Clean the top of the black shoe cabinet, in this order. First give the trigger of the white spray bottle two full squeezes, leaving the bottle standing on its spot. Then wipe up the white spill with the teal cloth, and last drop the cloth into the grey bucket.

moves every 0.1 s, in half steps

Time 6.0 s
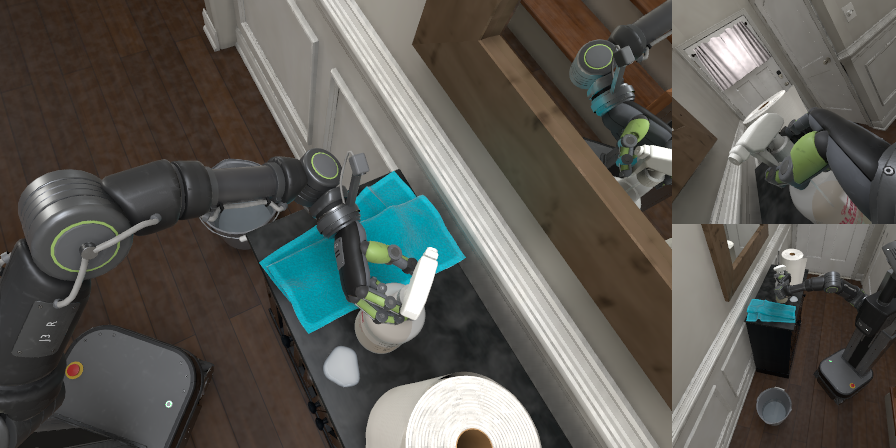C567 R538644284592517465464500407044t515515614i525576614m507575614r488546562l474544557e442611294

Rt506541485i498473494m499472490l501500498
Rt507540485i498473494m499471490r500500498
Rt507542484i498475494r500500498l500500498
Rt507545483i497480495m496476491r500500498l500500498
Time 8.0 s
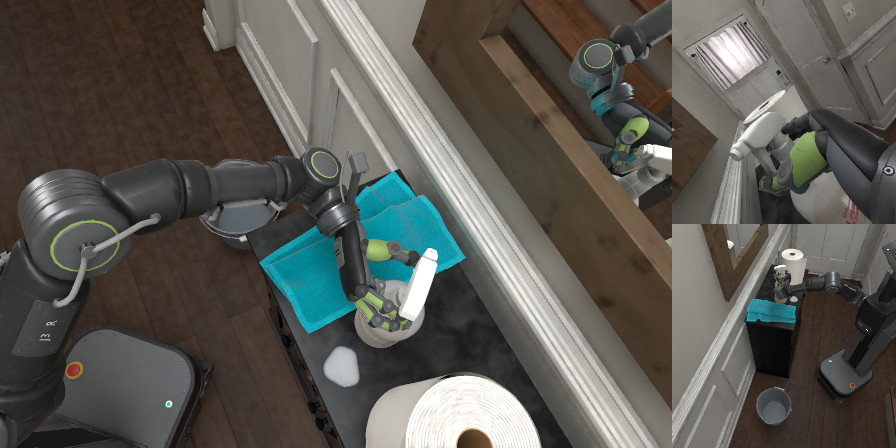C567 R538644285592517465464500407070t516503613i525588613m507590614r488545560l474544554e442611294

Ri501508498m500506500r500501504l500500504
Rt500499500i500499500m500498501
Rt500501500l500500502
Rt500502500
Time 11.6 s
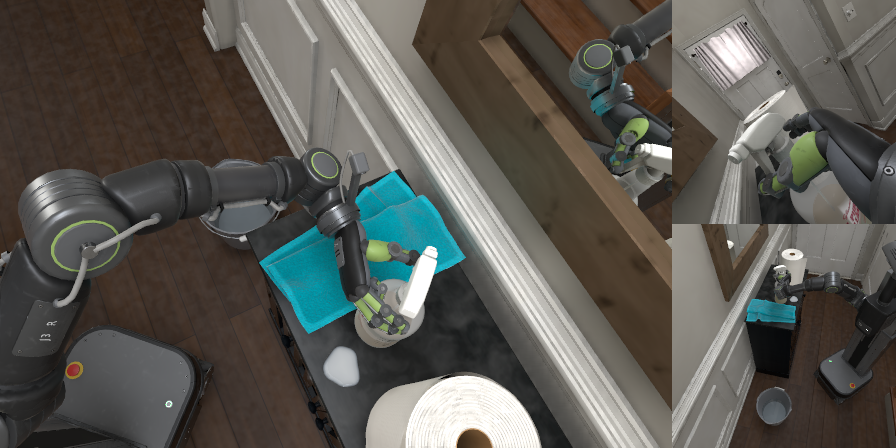C567 R538644285592517465464500407079t516500613i525595611m507596614r488546563l474544558e442611294

hold
hold
hold
Rt501502500
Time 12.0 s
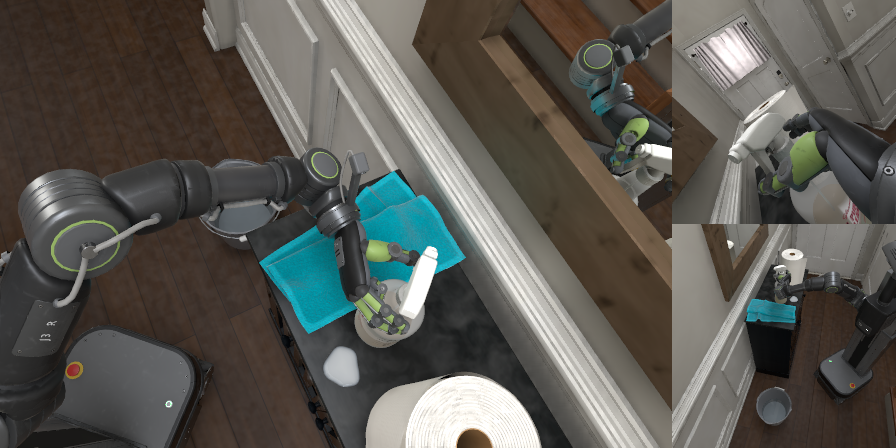C567 R538644285592517465464500407078t516501613i525595611m507596614r488546563l474544558e442611294

hold
hold
hold
Rt500500501
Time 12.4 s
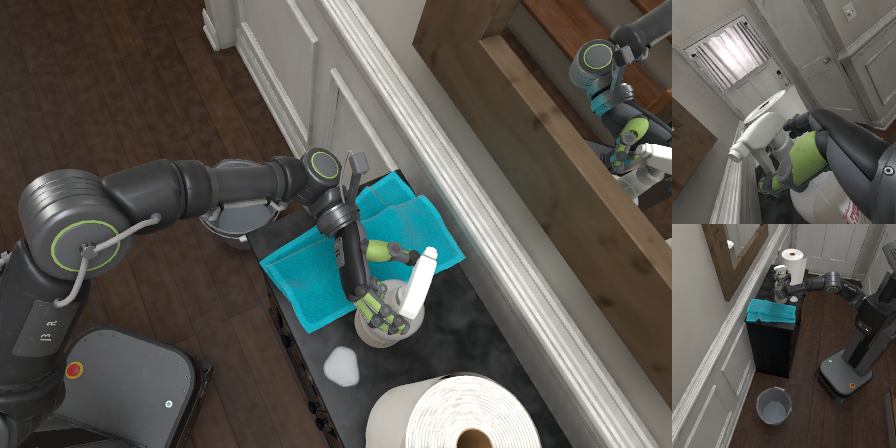C567 R538644285592517465464500407078t517501613i525595611m507596614r488546563l474544558e442611294

hold
hold
hold
hold
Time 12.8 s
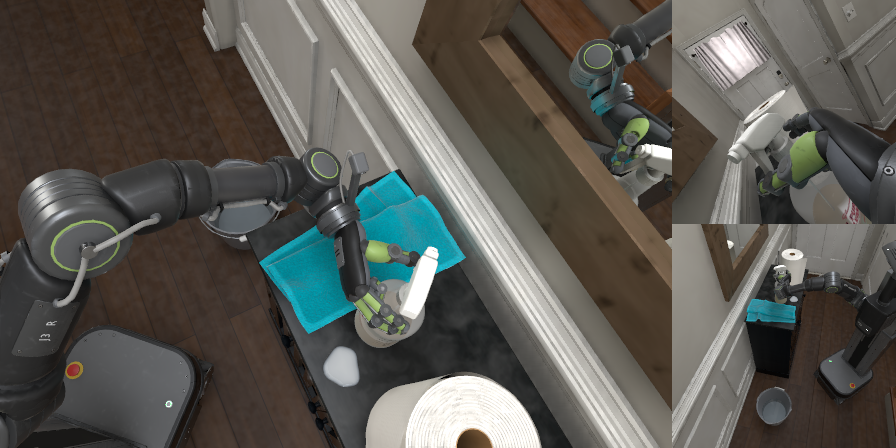C567 R538644285592517465464500407079t516500614i525595611m507596614r488546563l474544558e442611294

Rt500502500
hold
Rt500502499
hold
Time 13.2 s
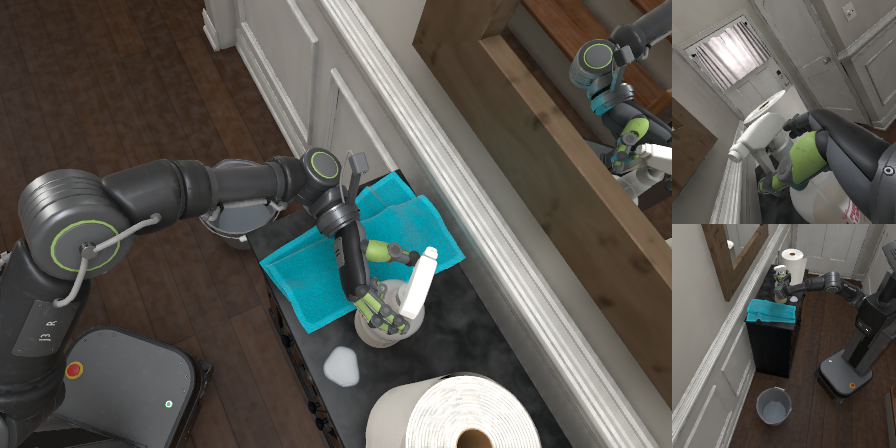C567 R538644285592517465464500407078t517501613i525595611m507596614r488546563l474544558e442611294

hold
Rt500499500i500501500m500494500
Ri500495501m500489500
Ri500494502m500488500
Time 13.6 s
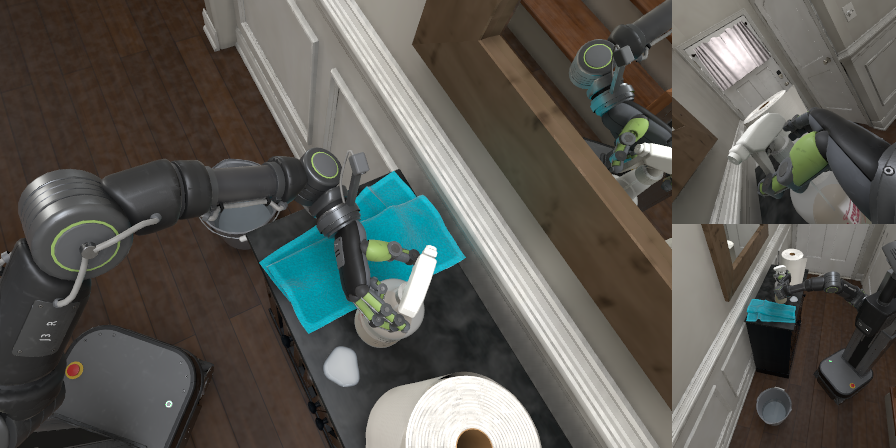C567 R538644285592517465464500407077t516500613i525595611m506590614r488546563l474544558e442611294

Ri500492502m500488500
Ri500494501m500488500
Rt500501500i500491501m500488500
Ri500490501m500495500
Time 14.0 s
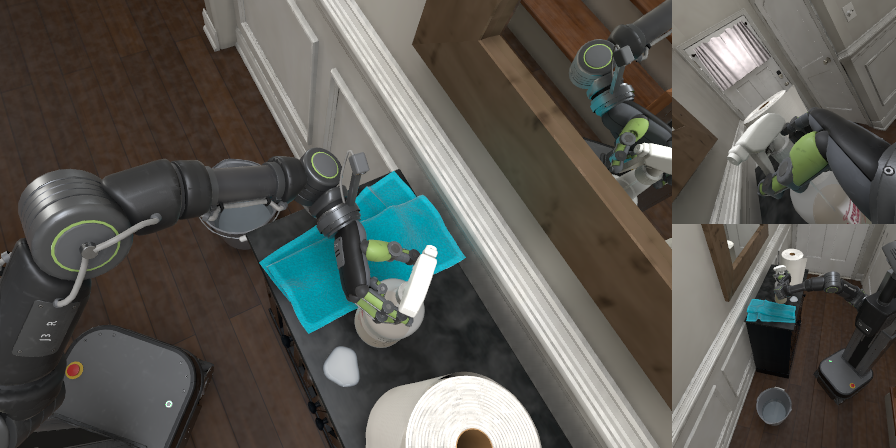C567 R538644285592517465464500407064t516499613i525584613m506574614r488546563l474544558e442611294

Rm500495500
Ri500493501
Ri500491500
Rt501520501i500496500m500494498r500500499l500500499
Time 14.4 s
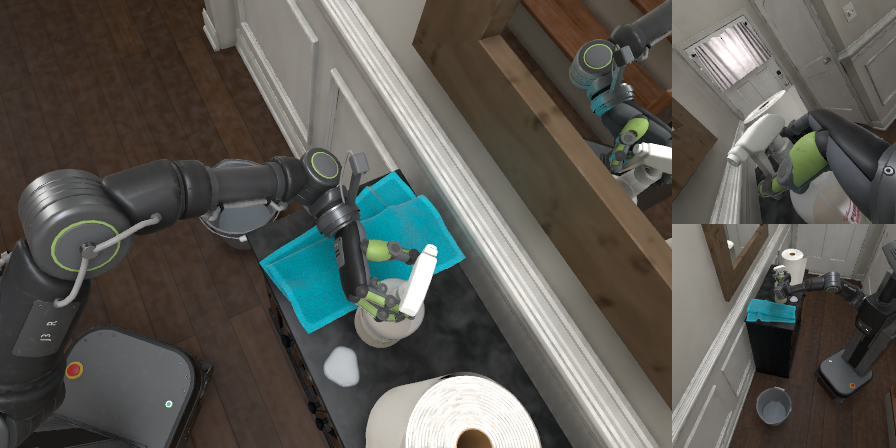C567 R538644285592517465464500407058t516498613i525574614m506572615r488546563l474544558e442611294

Rt502538498i499491499m500486495r500500498l500500498
Rt504552492i499486498m499480492
Rt504544492i499485498m499480492r500500498l501500498
Rt507544485i498477494m498472489r500500498l501500498
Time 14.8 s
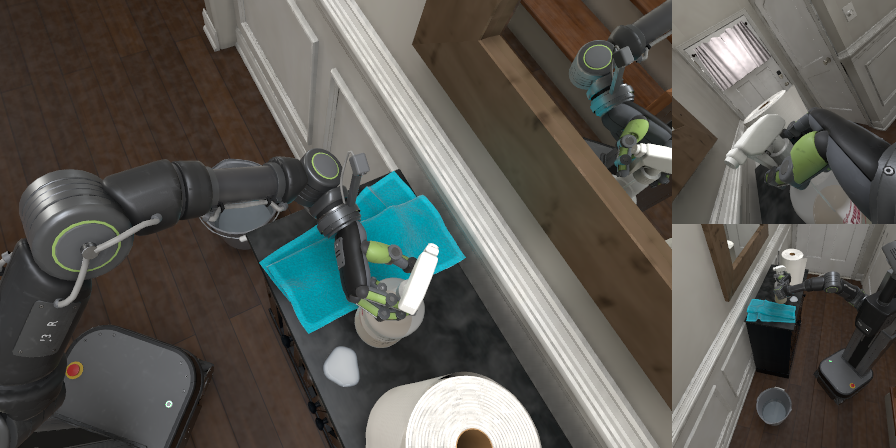C567 R538644284592517465464500407040t514513614i525569614m507568613r488546561l475544556e442611294

Rr500500498
Ri498480494r500500498l500500498
Rt508546484m498475488r500500498l500500498
Rt509546486i499484496m498477489r500500498
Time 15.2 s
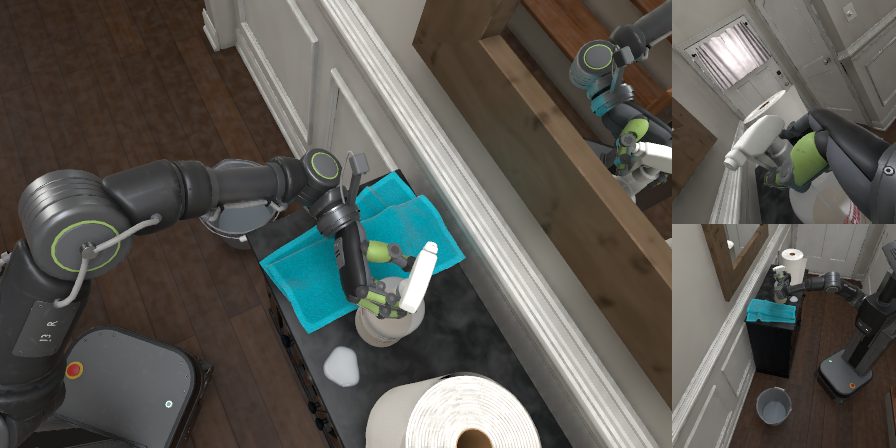C567 R538644284592517465464500407039t513511613i525566613m507565615r488546559l475544554e442611294

Rt508538490i499488497m498481492r500500498l500500498
Rt507532493i499491498m499483493r500500498
Rt507526496i499493499m500485495r500500498
Rt505514499i500496499m502492497r500500499
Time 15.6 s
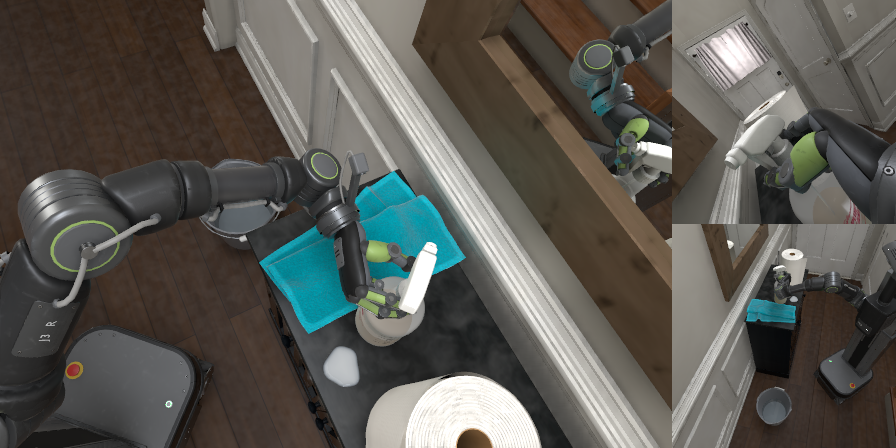C567 R538644284592517465464499407040t514511613i525567613m506566615r488546557l475544552e442611294

Rt499500500i500499500m499500500r500500501l500500501
Rt499499500i501500500m499500500
Rt500501500i500501500m499501500
Rt500503500i499500500m499501499
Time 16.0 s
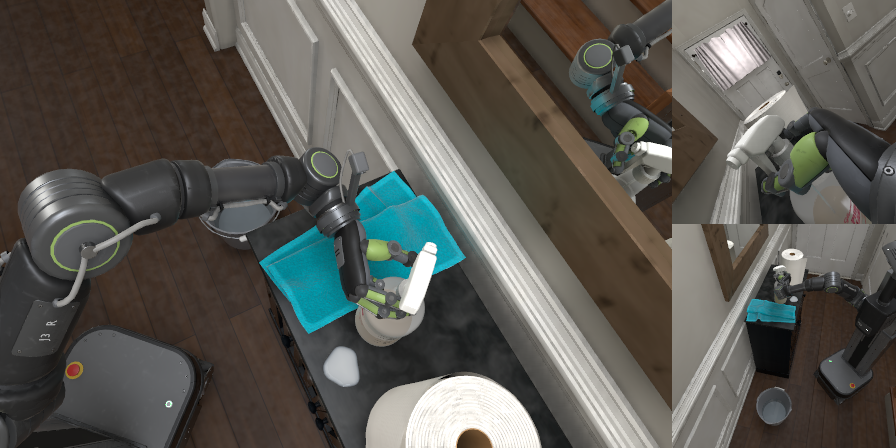C567 R538644285592517465464500407050t513503613i526570614m505569616r488546558l475544552e442611294

Rt500503500i499501500m499501499
Rt501504500i500512500m500511499r500500502l500500501
Rt502503500i500518499m501520498r500499503l500500503
Rt502499500i500524496m502527496l500499503
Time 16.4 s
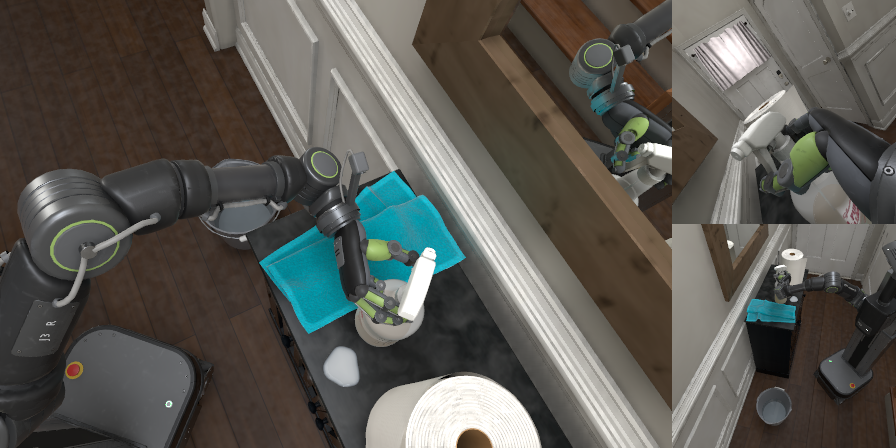C567 R538644285592517465464500407064t516504613i526584614m505583614r488546560l475544554e442611294

Rt501494500i499524494m502524497r500499502
Rt501493501i500515496m501516500r500501503l500500503
Rt501495501i500508498m500507502r500501503
Rt501498500i501502499
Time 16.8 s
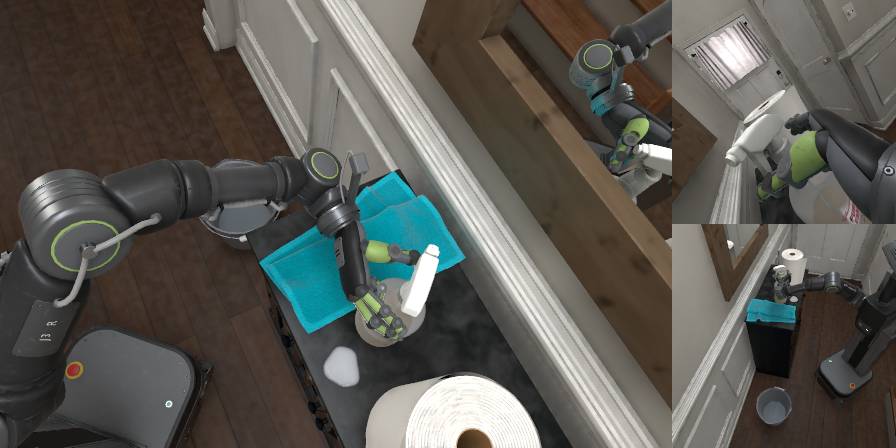C567 R538644285592517465464500407084t517495613i525601609m507604614r488546563l475543557e442611294

Rt500501500m500499501
R486496504
R467492512t500503501
R445488523
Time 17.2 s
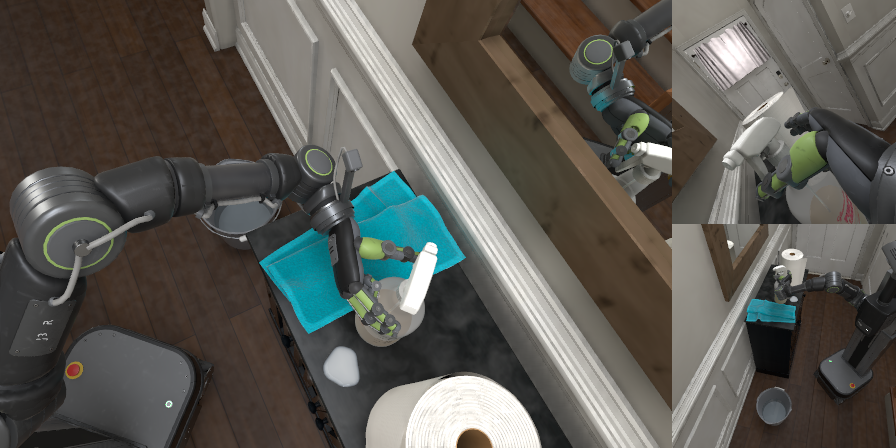C567 R534644286592517465464500407084t517496613i526601609m507603614r488546564l475543558e440610294

R428486532499498502500t500503501
R435492536498492508500t499502500
R458504536497482519500
R481516535495476527500
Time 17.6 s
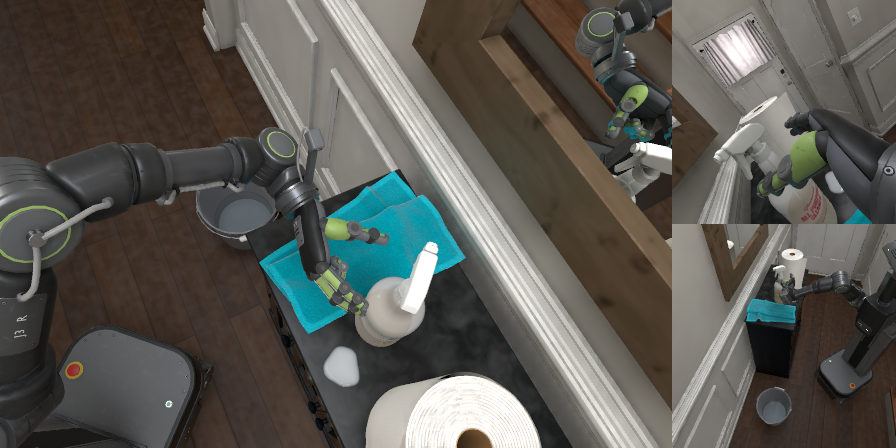C567 R524643293593524472472496404084t516499614i526601609m507603614r488546564l475543558e432605293

R495522536496472529500e483484489
R496524537496470529500t500499500
R496522537496470529500
R497522535495470531500
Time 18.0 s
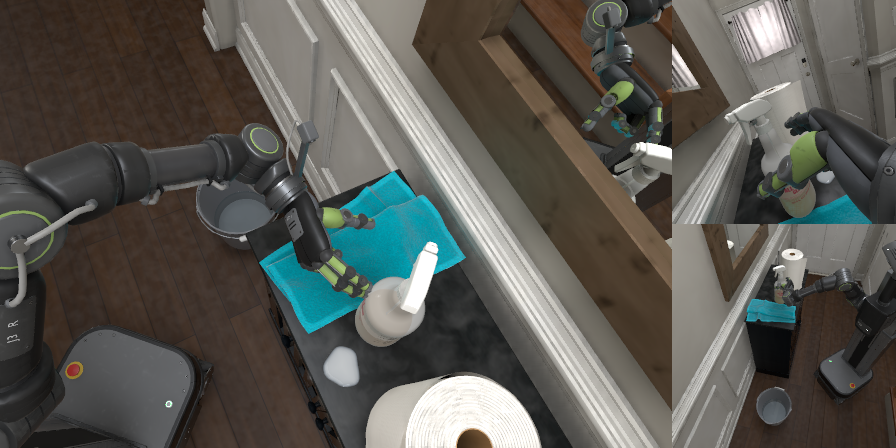C567 R524648300591539486490490401084t516498613i526601609m507603614r488546564l475543558e429602291

R500524534495470531500
R499524536495470531500
R498522538495470531500
R499522536495470531500
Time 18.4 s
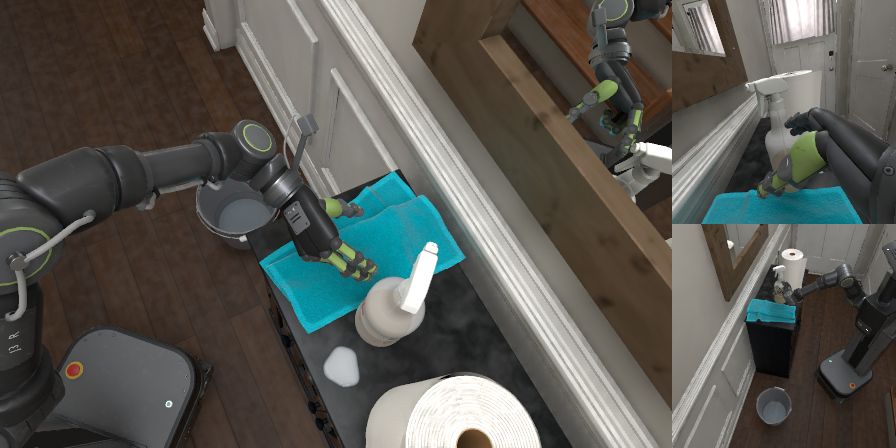C567 R524653307582557502512486402084t516498614i526601609m507603614r488546564l475543558e431599287

R499522536496470529500
R499526536496470529500
R501530537496470529500
R508548532496474525500
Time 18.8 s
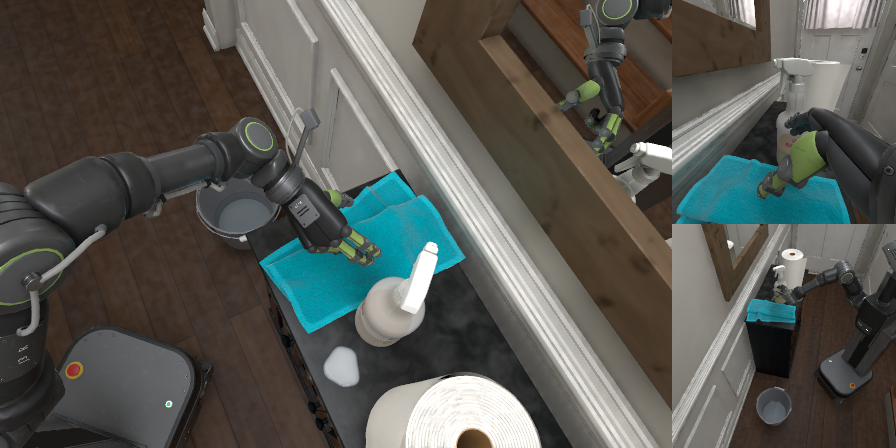C567 R524660316565574516537488408084t516498614i526601609m507603614r488546564l475543558e435597282

R516578520498484517500
R522598510e533540536
R525598504e527546542
R521580502
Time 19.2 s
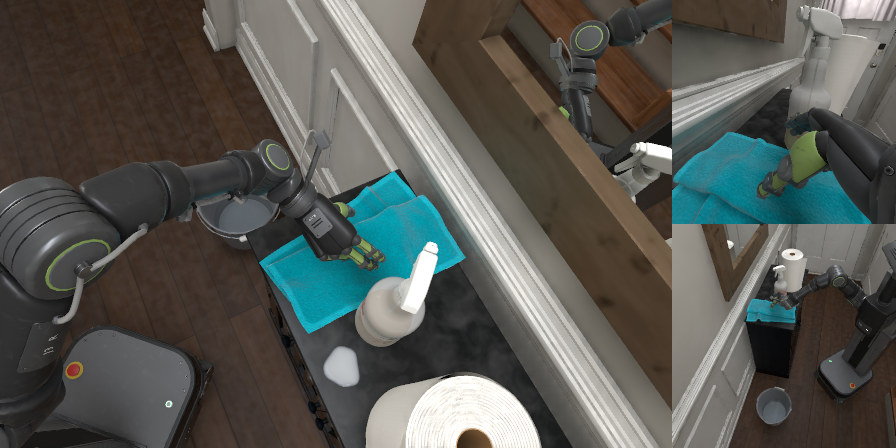C567 R528678318560578518541489410084t516498614i526601609m507603614r488546564l475543558e441604287

R515564501
R509542500
R503520499500498500500
hold
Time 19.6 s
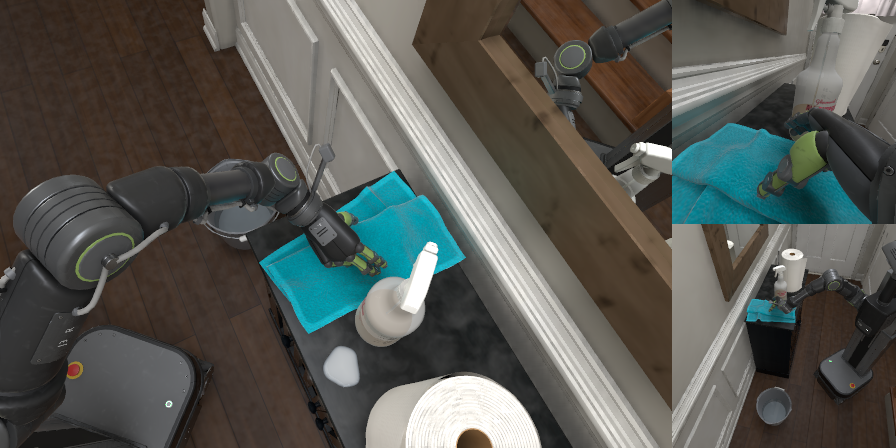C567 R530686318560578518542489410084t516498614i526601609m507603614r488546564l475543558e444609291

hold
hold
R498514499t500503500i500497501m500497500
R498532499t500505500i500495502m500495500
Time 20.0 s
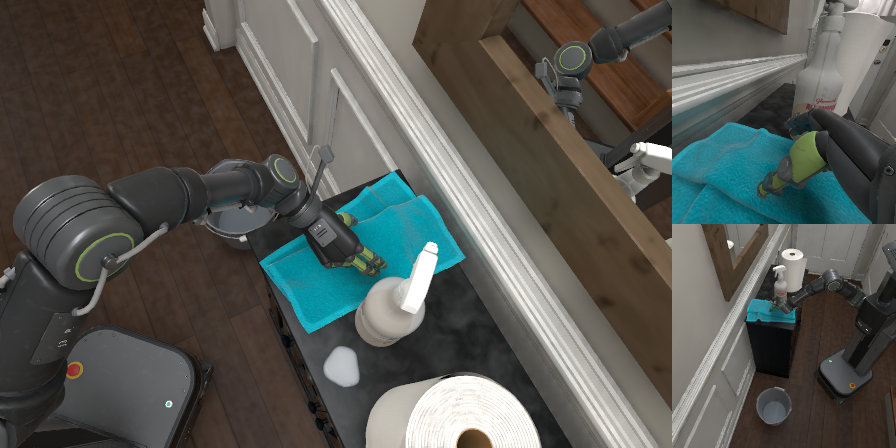C567 R530687318560578518542489410084t516499614i526600610m507601614r488546564l475543558e444610291

R498548499m500495500
R498548499t500503500m500496500
R496542498t500503500i500497501m500496500
R496532498t500503500i500496501m500495500
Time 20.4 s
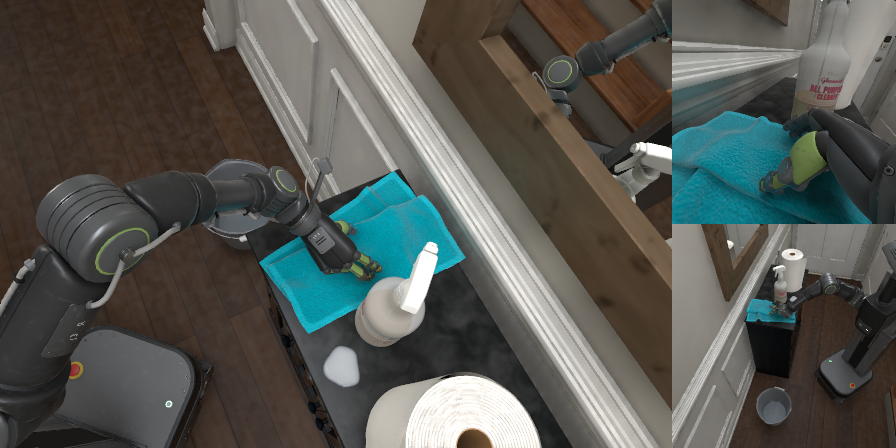C567 R530696318560578518542489410076t516504614i526595611m507596614r488546564l475543558e446615294

R496518498t500503500i500496501
R498506499t500503500i500496501m500495500
Rt499504500m500495500
Ri500497501m500495500
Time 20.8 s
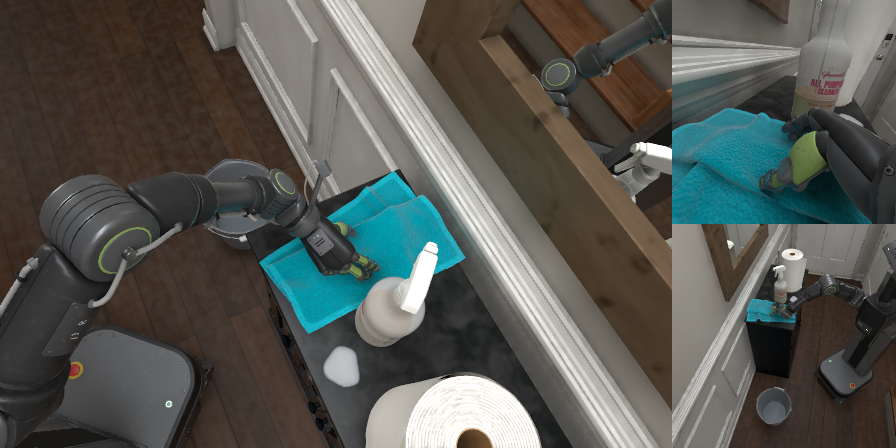C567 R530698318560578519542489410068t518506614i526591612m506590614r488546564l475543558e446616295

Rt499504500i500496501m500495500
Ri500496501m500495500
Rt498504500i500496501m500495500
Rt498504500i500495501m500495500
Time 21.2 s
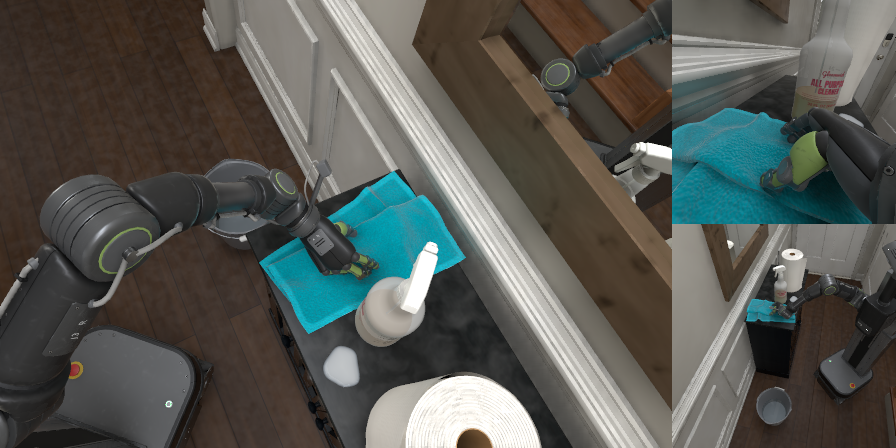C567 R530698318560578519542490410061t518508614i526586613m506584614r488546564l475543558e447616295

Rt498504500m500495500
Rt498504500i500496501m500495500
Rt498504500i500495501m500495500
Rt498505500i500495501m500495500
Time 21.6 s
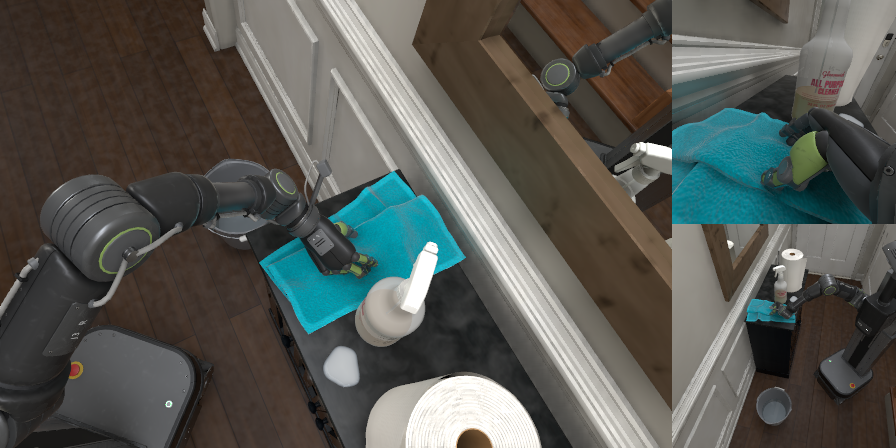C567 R530698318560578519542490410054t518510614i526581614m506578614r488546564l475543558e447616295

Rm500495500
Rt499505500i500495500m500495500
Rt499505500i500498500m500495500
Rt498506500m500494500
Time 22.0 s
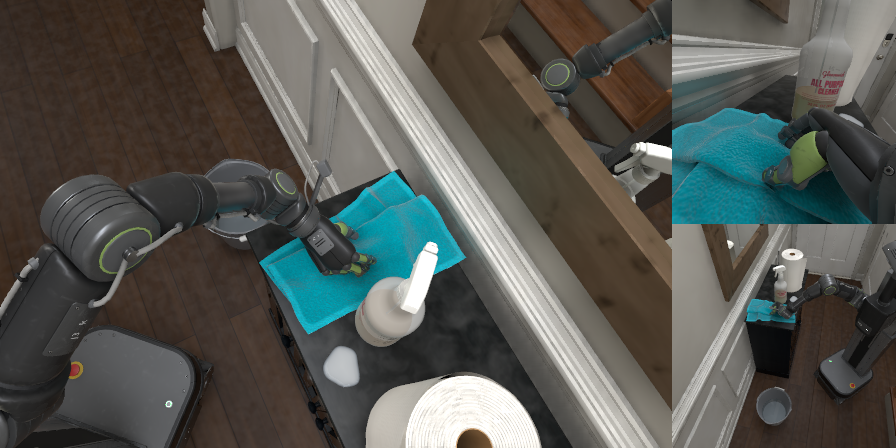C567 R530698318560578519542489410045t518513614i526576614m506572615r488546564l475543558e447616295

Rt498506500i500498500m500494500
Rt498506500m500494500
Rt499507499m500494499
Rt499508499i500498500m500494499
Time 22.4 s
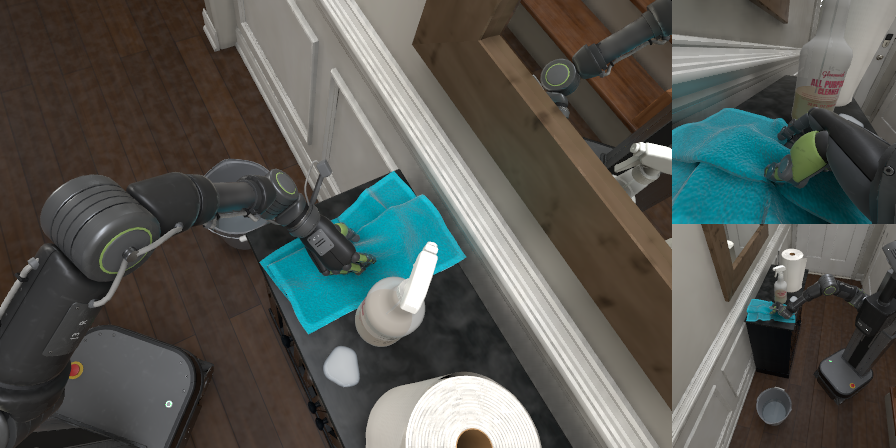C567 R530698318560578519542489410036t517518614i526574614m506567615r488546564l475543558e447616295

Rt499508500m500494500
Ri500498500
Rt499506500i500498500m500495500
Rt499507500i500497500m500494500
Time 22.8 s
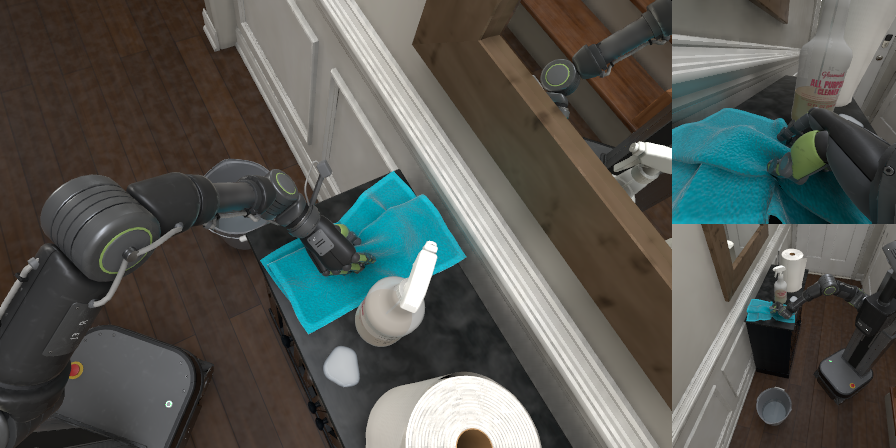C567 R530698318560578519542489410026t517525614i526572614m507562615r488546564l475543558e447616295

Rt499507500i500496500m500494500
Rt499507499i500495499m500493499
Rt499507499i500495499m500493499
Rt499507500m500492499
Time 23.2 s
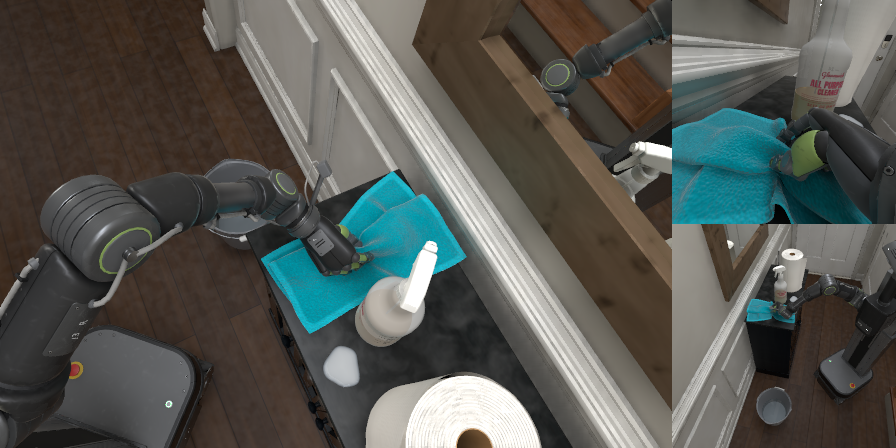C567 R530698318560578518542489410013t516532614i526566613m507556615r488546564l475543558e447616295

Rt500506500i500500501
Rt500508500m500498499
Rt500506499i500499500
Rt500505498i500495499m499498498
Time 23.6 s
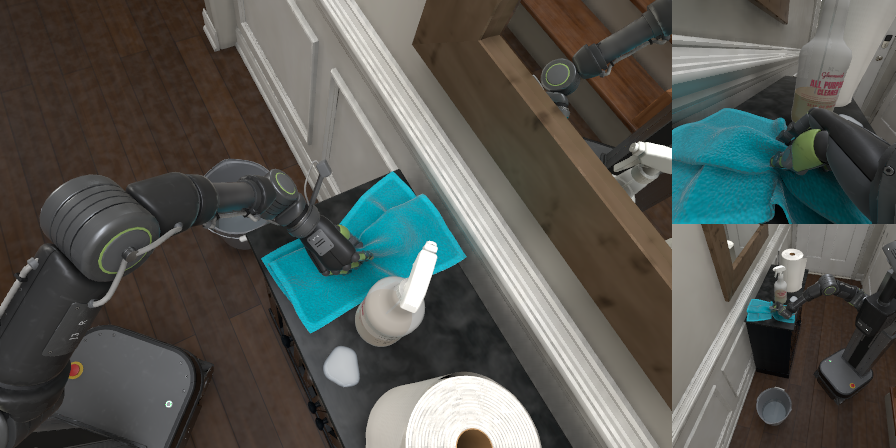C567 R530698318560578518542489410011t516534615i526565613m508556616r488546564l475543558e447616295

Ri500495499
Rt500503499i500495499
Ri500495499
Ri500495499
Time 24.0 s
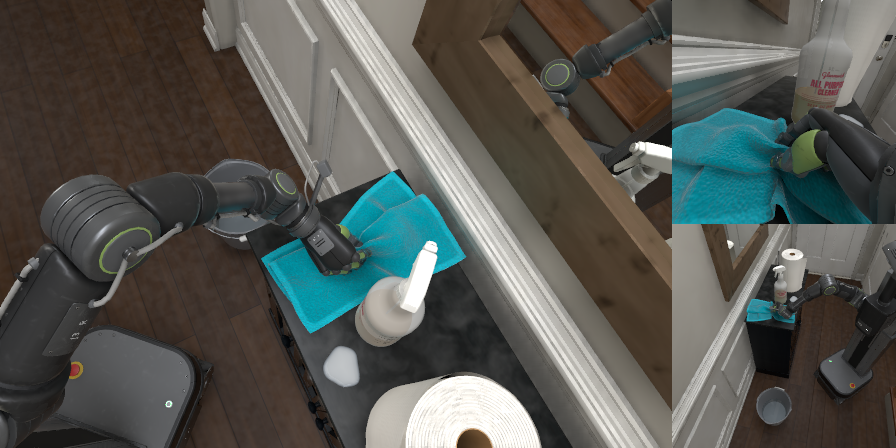C567 R530698318560578518542489410008t516533614i526559612m507556616r488546564l475543558e447616295

hold
R497488501i500495499
R496466500
R491436500t500507498i500498499e482464483
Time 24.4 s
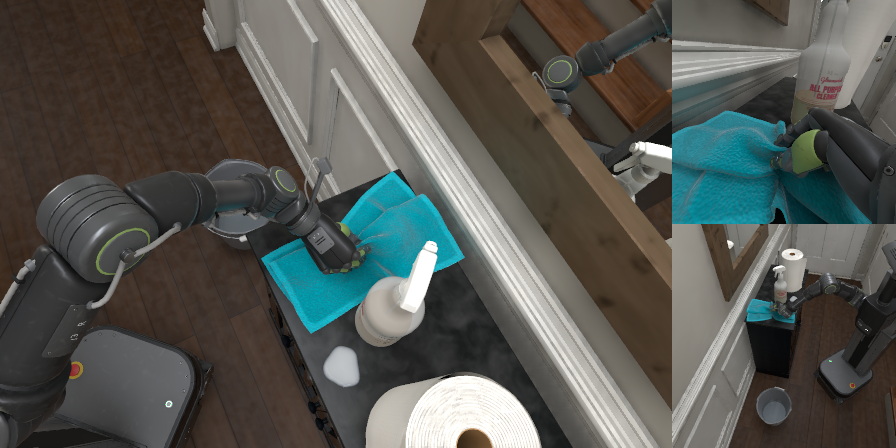C567 R530694318560578518542489410006t516533614i526554610m507556616r488546564l475543558e446614294

R487410500t503525492i498494498m498488495r500500499l500500499
R479394498492504498500t506539481i496488494m497480489r500500497l500500498
R468388492480508499500t509547472i495483491m497475485
R458390489470510500500l501500498
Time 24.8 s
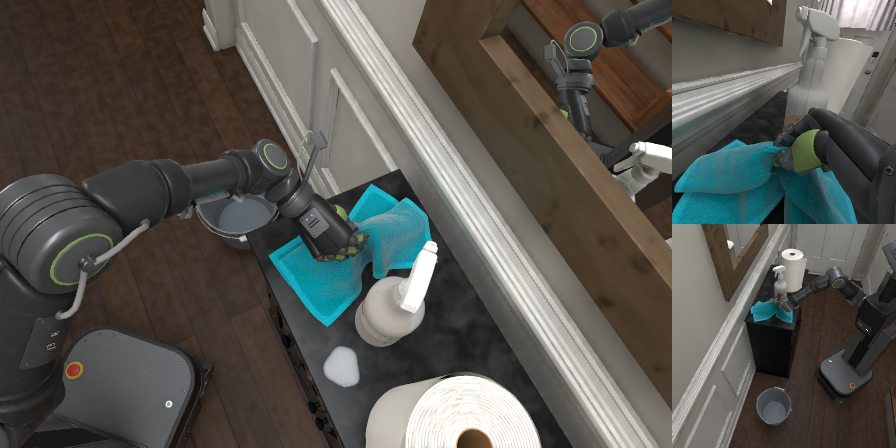C567 R525675317561579511539482410002t515537614i526553610m507557616r488546561l474544556e441605289

R455392487466512500500t509546472m497474484r500500498l501500498
R455398487466512500500r500500498
R459408487469512499500t509545473i495482491r500500498l500500498e464486503
R465424488473510499500r500500498l500500498
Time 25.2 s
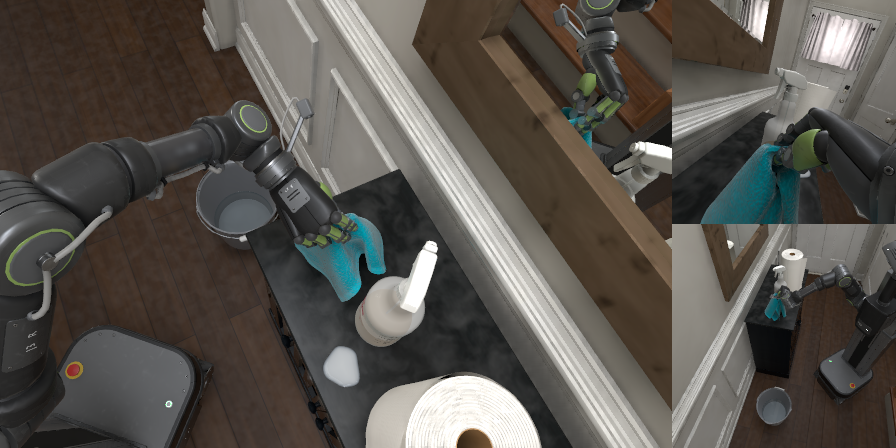C567 R518658314561579492534465413002t515538613i526555611m507557616r488546559l475544554e434600287

R471438491476508498500r500500498
R479458493484506500500r500500498
Rr500500498l500500499
R496492498498500499500
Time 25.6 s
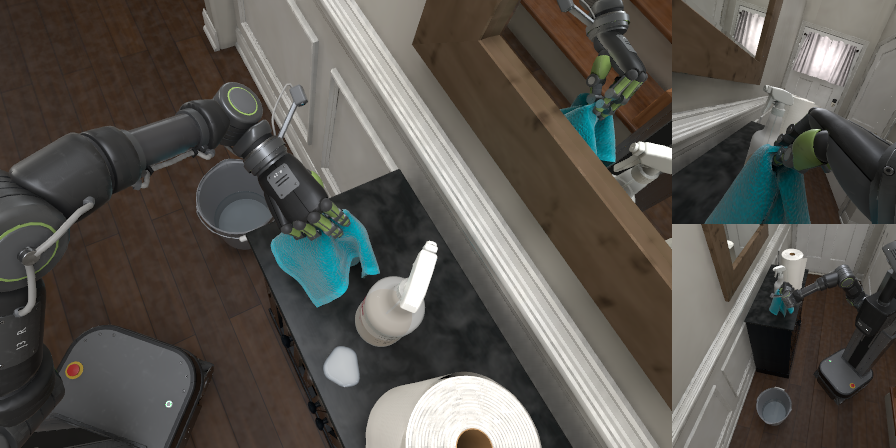C567 R514649313560578480530455416002t515538613i526554611m507557617r488546557l475544552e431599287

Rr500501498l500501499
hold
hold
hold
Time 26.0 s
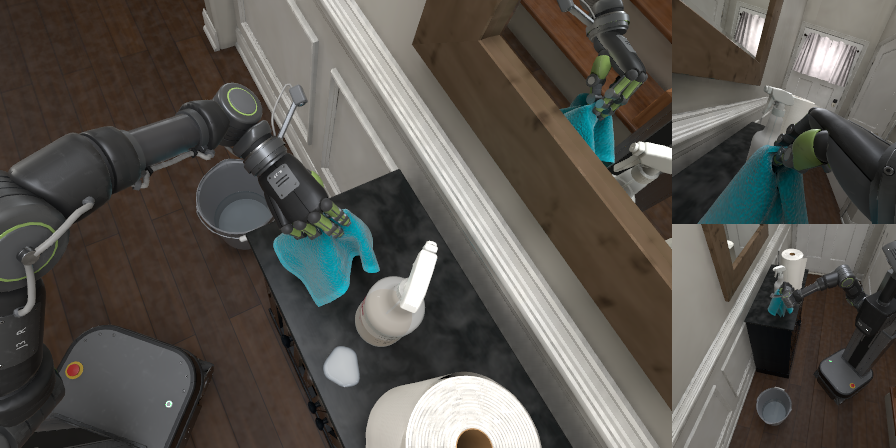C567 R514649313561577481530455416002t515538613i526554611m507557617r488547555l475544551e431599287

Rl499501500
hold
hold
hold
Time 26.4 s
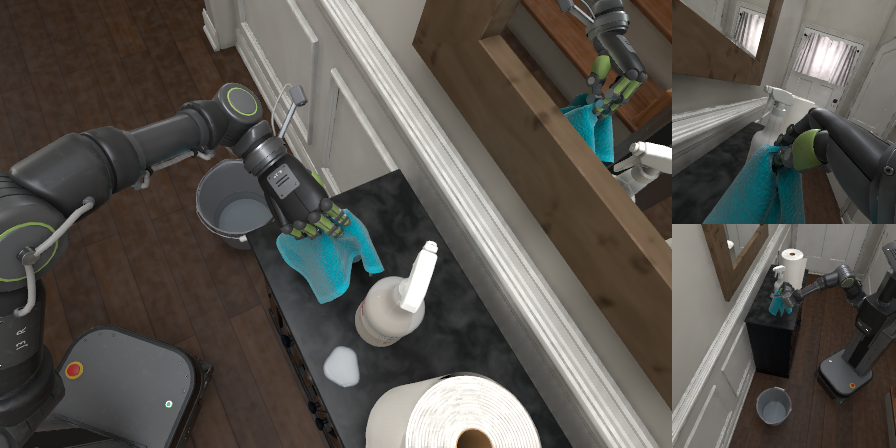C567 R514649313561577481530455416002t515538613i526554611m507557617r488547555l474545551e431599287

hold
hold
hold
hold
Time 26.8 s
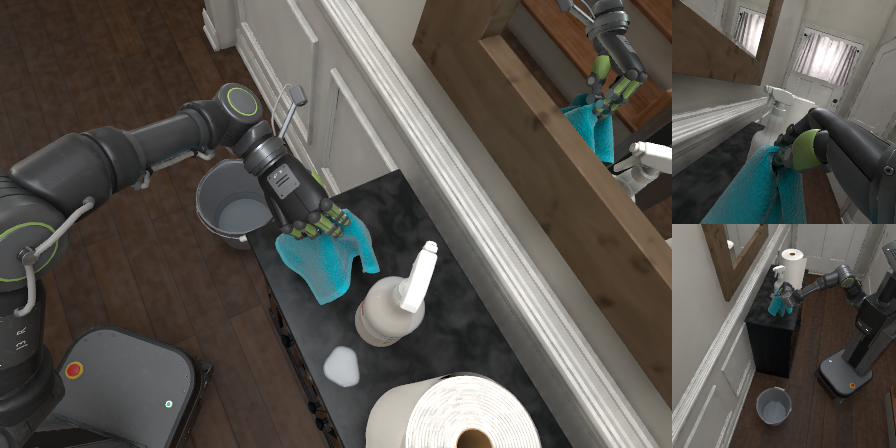C567 R514649313561577481530455416002t515538613i526554611m507557617r488547555l474545551e431599287

R495500497
R487512486
R474528472
R458548455
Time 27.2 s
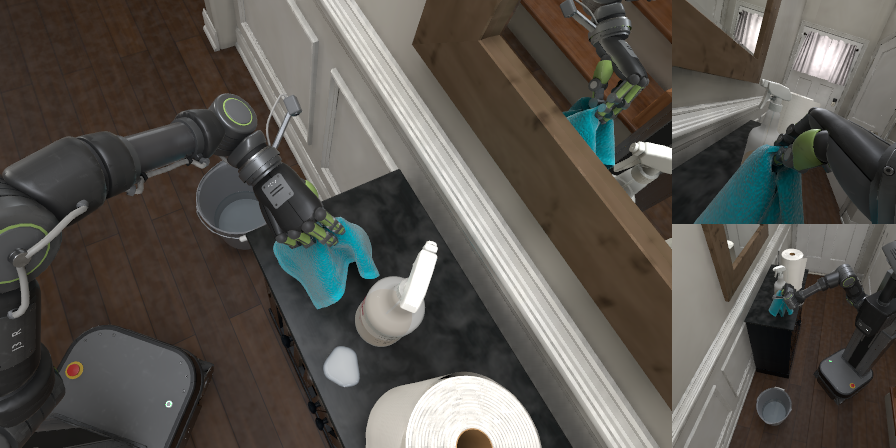C567 R513652310561577481530455416002t515538613i526554611m507557617r488547555l474545551e430598286

R449560443
R454574434
R469582431e489500503
R494592435
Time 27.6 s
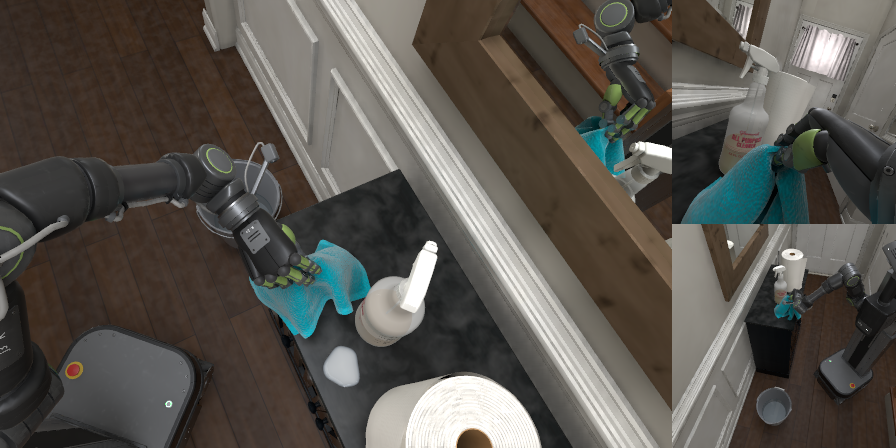C567 R505668297561577481530455416002t515538613i526554611m507557617r488547555l474545551e426596285

R512596439
R524598443
R526592443
R525578450
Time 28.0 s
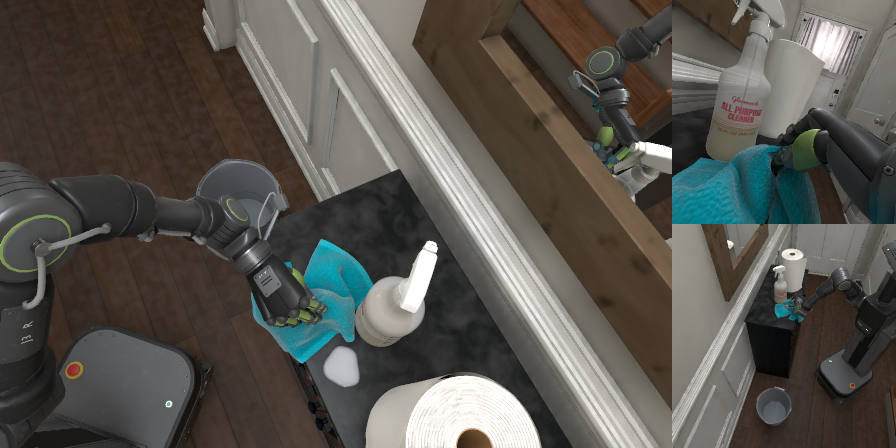C567 R509685287561577481530455416002t515538613i526554611m507557617r488547555l474545551e432602290

R524564451
R528550452
R530540448
R532524445e521522507
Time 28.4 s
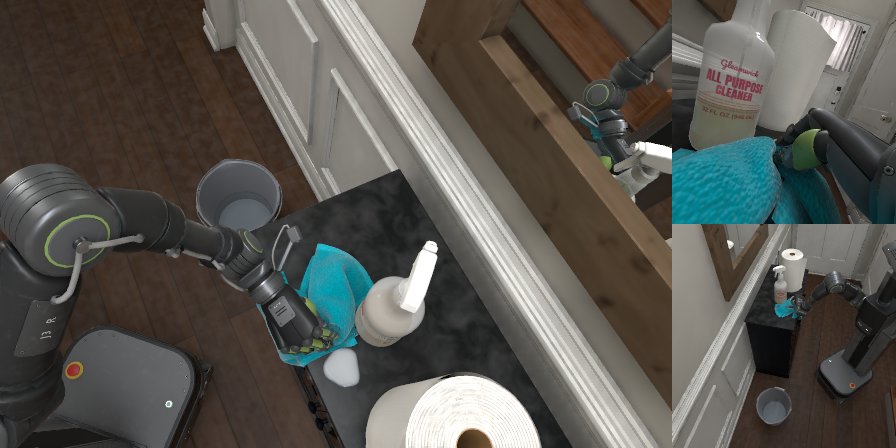C567 R515696277561577481530455416002t515538613i526554611m507558617r488547555l474545551e439609294

R532510440
R533504438
R537504436
R536504437
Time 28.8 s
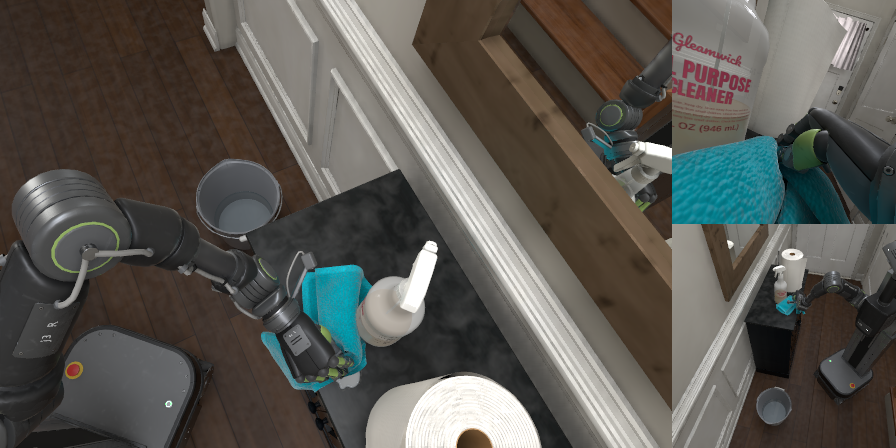C567 R522696265561577481530455416002t515538613i526554611m507558617r488547555l474545551e442610293

R535504439
R528504444
R519504451
R504504459
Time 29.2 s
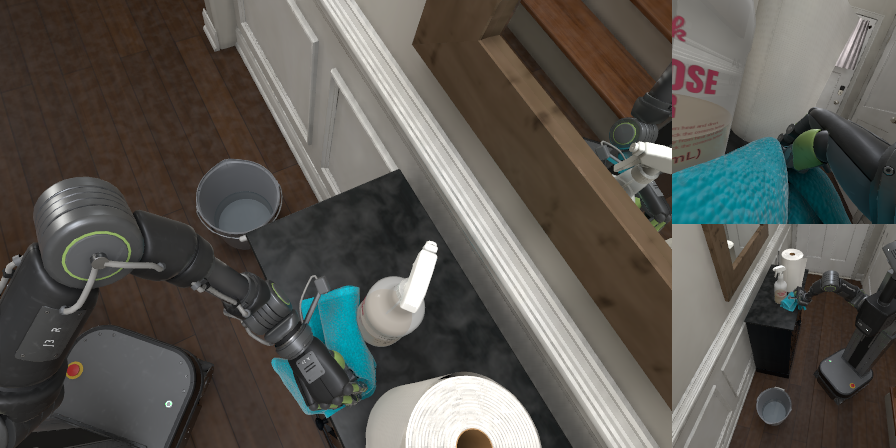C567 R526696257561577481530456416002t515538613i526554611m507558617r488547555l474545551e446612292

R490502468
R480502482
R473502499
R468502521
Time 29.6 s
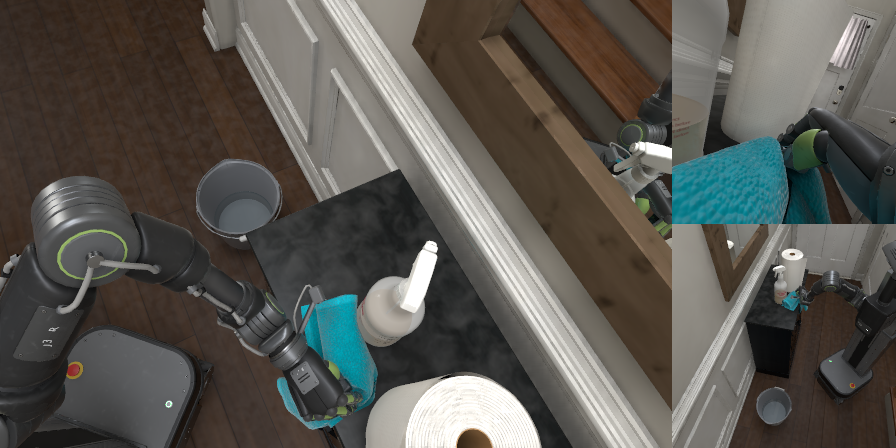C567 R523696253561577481530455416002t515538613i526555611m507558617r488547555l474545551e445611292

R468502539
R469502554
R473500563
R483500561
